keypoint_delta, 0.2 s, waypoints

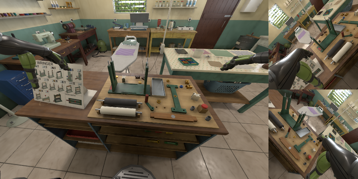R 353 183 220, -1 100 0, -18 0 98, 96, tips 15 -36 106, 21 130 107, 4 131 108, -13 131 105, -30 124 85. L -297 182 274, 0 100 1, -34 1 -94, 96, tips 15 12 123, 21 -106 124, 4 -106 125, -13 -107 122, -28 -104 102. Base. Head 5 43. Camera 528, 0 68 74, 100 0 0

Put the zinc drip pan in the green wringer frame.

R499500502t500500500i500500500m500500499r500499500l500501499 L499501502500499499500500499 B516514560
